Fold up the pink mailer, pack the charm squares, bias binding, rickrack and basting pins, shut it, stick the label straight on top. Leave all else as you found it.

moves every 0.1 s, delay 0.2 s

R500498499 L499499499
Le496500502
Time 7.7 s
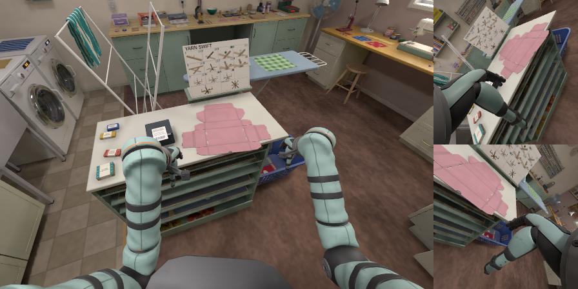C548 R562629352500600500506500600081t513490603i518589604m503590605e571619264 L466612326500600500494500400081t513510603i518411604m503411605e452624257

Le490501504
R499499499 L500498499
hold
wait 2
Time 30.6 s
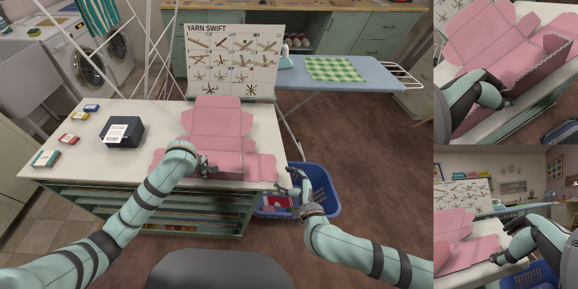C551 R552628318445547569564470571056t513505604i518573605m503574605e620592237 L488634323520595478496478403000t511470605i516461603m503459602e428620266

hold
hold
R498499502
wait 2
R500501501 L499502500
R500504501 L499495501
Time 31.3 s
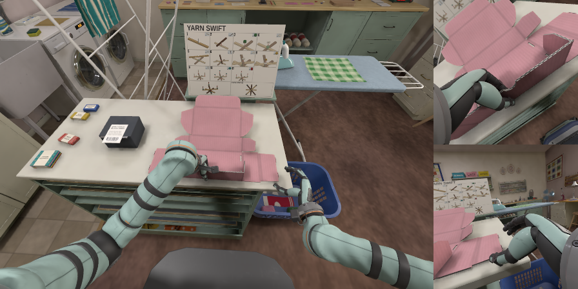C551 R551629318445547569564470571056t513505604i518573605m503574605e620593237 L488634323520595478496478403000t511470605i516461603m503459602e428620266

R500505500 L499488502
R499504499 L499483501t504480492i501508496m501504498e501495509
R499504498 L500482499e500494511
R500504500 L500483499
R498502509 L500489500
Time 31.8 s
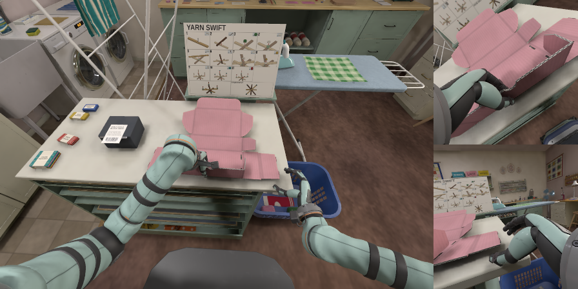C552 R551631318445547569564470571056t513505604i518573605m503574605e619594235 L488629323520595477496477403000t511469605i517459604m504457604e429619267

R496500518
R495499522
R496498521 L499502499
R497495514499499504500 L499510498
R498493507497497508500 L498520497
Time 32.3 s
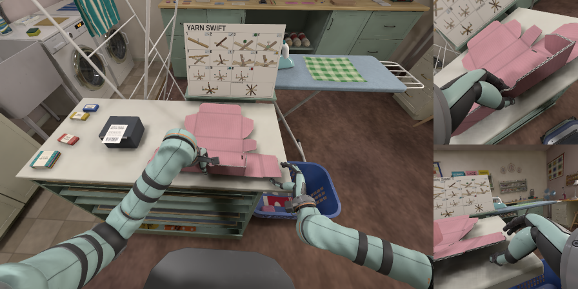C552 R550632326445547569564470571056t513505604i518573605m503574605e617596240 L488626324520595477496477403000t512469605i518459603m504457603e431618269

R498492504496496509500 L499524496
R496491506495495510500 L499523496
R489492512493492511500 L498514498
R481493520491488512500 L498510498t503479492i498506497m500502500
R477495524489485513500t501501500 L499510498499500500500
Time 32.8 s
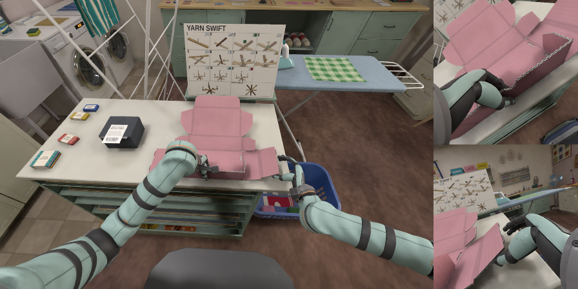C551 R548629331433542561562486577056t512505604i518573605m503574605e618592246 L488634323520595478496478402000t512469605i518460603m504458602e427619266

R476495525488484512500t502501500
R475497525485483510500 L498509498
R475499524482482509500e491467549
R475502525481481507500t502500501e484460555
R477503525482482505500 L500509498
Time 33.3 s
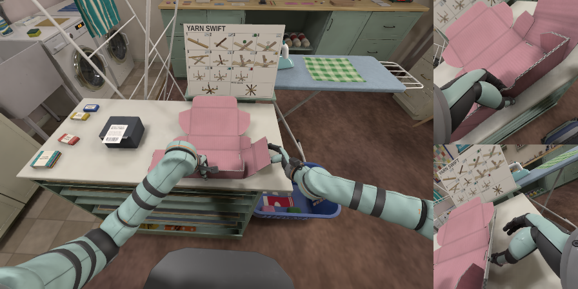C551 R535627343411535529536518592056t513505604i518573605m503574605e617584262 L487634324520596478496479402000t512469605i516459603m504458602e426619267

R486500515488489502500
R495498504495496500500
Rt503502500
Rt504502500
R498500502499499500500
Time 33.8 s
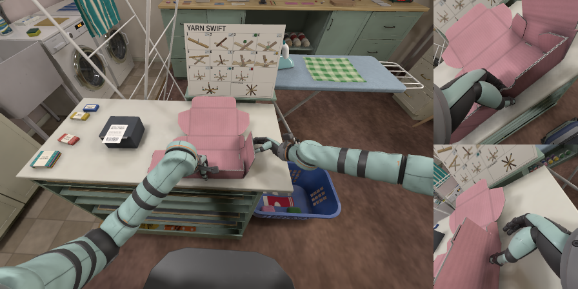C552 R528628350405531502515540591056t512505605i518573605m503574605e610570281 L488635323520596478496479402000t512469605i516460603m504459602e427619266

R494502513492494503500
R491504523485489507500
R490504525484485509500t503501499
R490503521487483510500
R490503514492481511500
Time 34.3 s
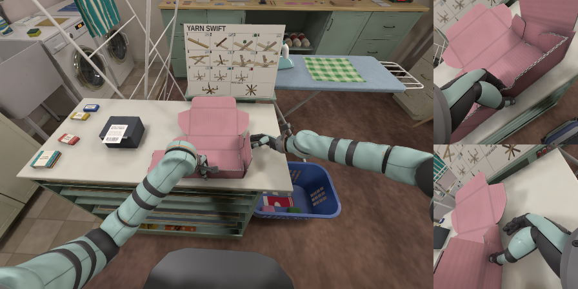C551 R526629356404523486500553585055t513505605i518573605m504572605e604571287 L488635324520596478496479402000t512469605i516459603m504459602e426619267

R491504507496481511500
R492504498503484509500m498505500e453523508
R492502492512489505500t501501501m498506500e480517498
R494498489520493501500t499500501e507518486
R496493486525496499500t497499501m497504500e520521477
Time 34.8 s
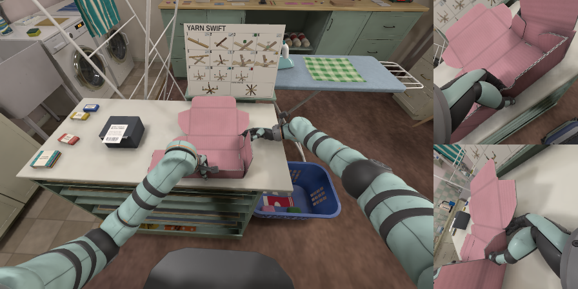C552 R523628359411507455465553577054t516507604i518574605m506572605e579586294 L488634323520596478496479402000t512469605i516459603m504459601e427619266

R498490486527498498500i500498500m499500500e522522473
R498489486527498498500t498500500m500498500
R497491482522499499500i500496500
R496493477516500501500i500495500
R496495482502501503500i500494500
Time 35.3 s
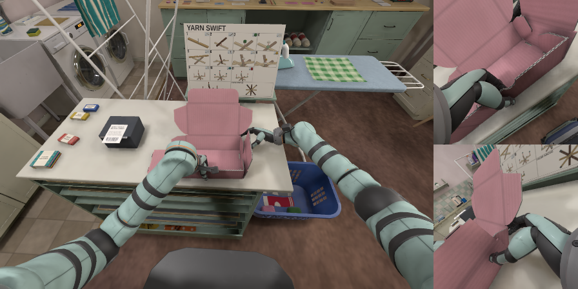C552 R522626352415531458460515591057t513506605i518576605m503575605e587596282 L488634323520596478496479402000t512469605i516460603m504459601e426619266

R496496491486502504500t501499500i500493501
R496497498476503504500i500493501m500499500
R495497499474504503500t502499500i500493501
R495497499476506501500t503500500i500493500
R495496499479508499500m500497500
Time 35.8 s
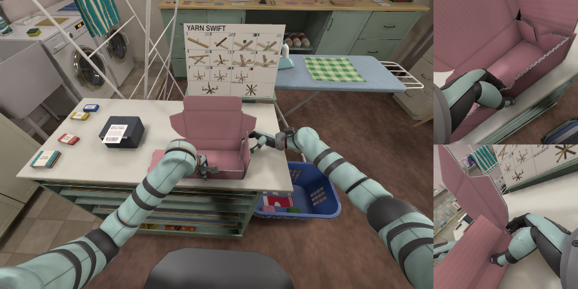C552 R521624348411519458464528589057t511505604i518574605m503575605e593598277 L488635323520596478496479402000t512470605i516460603m504459601e426619266

R494497497487512494500t503501500
R492497495496515489500t503501500i500497500
R491498494505515486500m500496500
R490500494511512483500t504503501i500499500
R489502493514508481500t503504501m500496500
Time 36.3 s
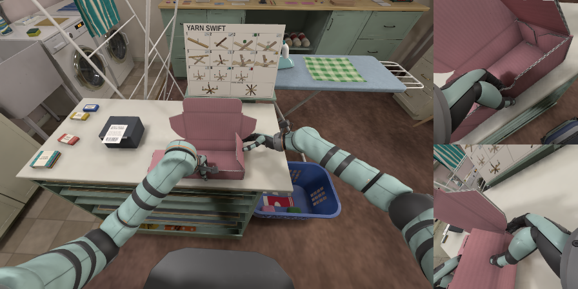C552 R519623348405521475488550586057t511503604i518570605m504575605e600592277 L487635323520596478496478402000t512470605i516460603m504459601e426619266

R490503493514505480500t500505501i499500501m499496500
R491503496508506479500t498505501i499500501 L500509499499500499500
R493504501501510478500t496505500i499500500m499495500 L500508499499499497500
R496504503497513478500t495505500 L499508498499499496500
R499503503495514478500t494505500 L499509499499499496500
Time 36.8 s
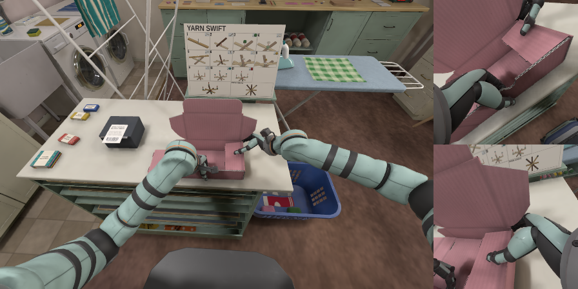C551 R516625347418557495517532593056t517504605i517572606m504574605e605582280 L488635324521595478496478402000t512470605i516460603m504459601e426619267

R500502501494515478500t494506500i500501500 L500509499498499496500
R500501499493515478500t495507500 L500509498498499495500
R501501498492515479500 L500509498499499495500
R501501497492515479500t497507500i501501500 L500509498499499496500
R501502497493515479500m500502500 L500509498498499496500
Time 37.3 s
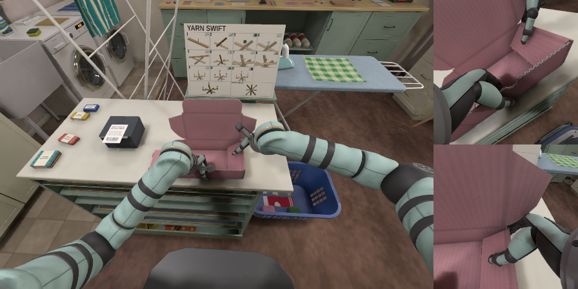C551 R518627348446584506553528580055t513504605i517572606m503571605e595582288 L488634324528594478496479402000t512470605i516460603m504459601e425619265

R501504497494515479500t498507499m500503500e465489521 L500509498498499495500
R499505498497513481500e467492516 L500509498498499496500
R494503499501510485500e462538492 L500509498498499497500
R497504499501510488500t499503500e453574467 L500509498498499497500
R503507498501514487500t500502500e442571458 L500509497498499496500
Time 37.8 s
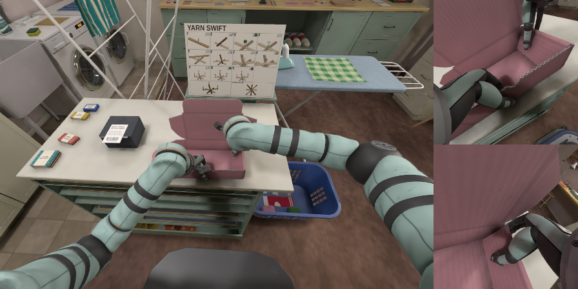C552 R520629346477597507578514561052t511508604i518573606m503572605e579577299 L488634324534592479496479402000t513470605i516460603m504460600e423620263

R503509498502517483500t501501501e434547462 L500509497499499496500
R500509497501514484500t501500501e447524475 L500509497499499497500
Re476508489 L501509498498499498500
R501501499501501497500t501499500
hold
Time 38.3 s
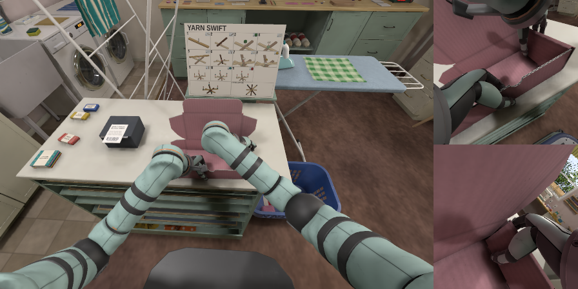C552 R520632346506599510591490539052t512508605i518573606m503573605e550605282 L488634323539590479496479402000t513470605i516460603m504460600e422620261

Rt500499500
Ri500496500m500495500 L501509497
hold
R500500499500499500500i500496500m500495500
Rt500499500i500495500m500495500e499503497
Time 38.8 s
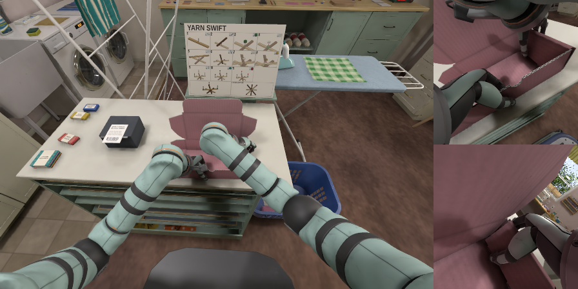C552 R520632346507599511591489539052t513506605i518571606m503571605e548605281 L488634323539590479496479402000t513470605i516460603m504460600e422620261

R500500499500499500500m500495500
Ri500495500m500495500e498502497
R500499500500499500500i500495500m500495500
R499499500500498500500i500494500m500495500e498501498
Ri500494500m500495500
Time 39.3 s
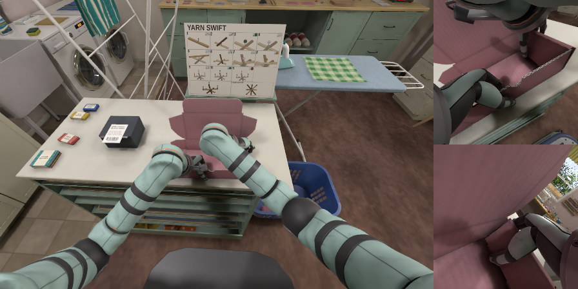C552 R520632345507599511591489540047t513505605i518565606m503563605e548606280 L488634323539590479496479402000t513470605i516460603m504460600e422620261

Ri500494500m500495500
R500500499500499500500i500494500m500495500
Ri500494500m500495500
R500500500500499499500i500499500m500495500
Rm500495500
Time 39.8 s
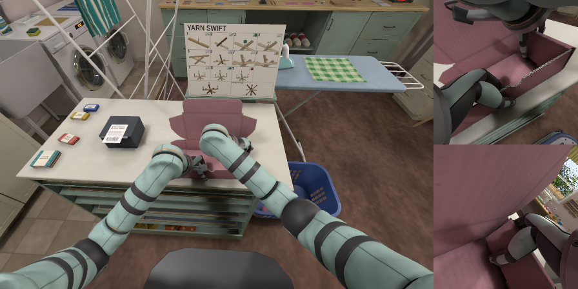C552 R519632345507599511590489542040t513504605i518557606m503555605e547607279 L488634323539590479496479402000t513470605i516460603m504460600e422620261

R499499499500499500500m500495500
Rm500495500
R500499500500499500500t499508500i499493498m500498499
Rt500523498i499483495m501494497
R501498500t502536493i499476491m501489494
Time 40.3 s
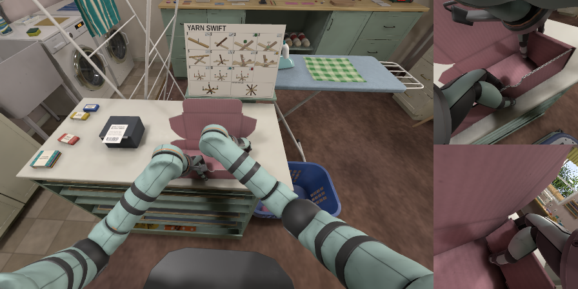C552 R519632345507599512589489544038t514504605i518558606m503550606e548607279 L488634323539590479496479402000t513470605i516460603m504460600e422620261

Rt502535490i499474489m501487493
R499497499t502531488i499472487m501484492
R498496499t502525490i498470486m500483493
Ri498471486m501484493
R497496499t501518492m502485493
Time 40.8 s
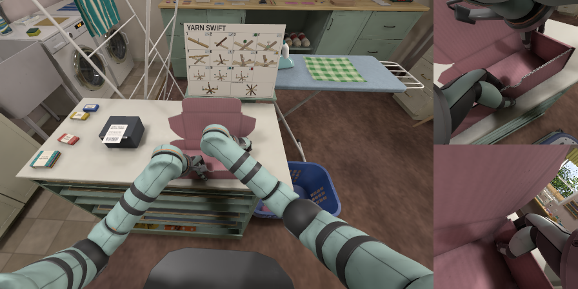C552 R520632345507599512589488544004t514530601i518550604m503543603e548607279 L487634323539590479496479402000t513471605i516461603m504460600e421620260

R497496498i498472485 L502509498
R497496498t501520491
R497496499
R497496499
hold
hold
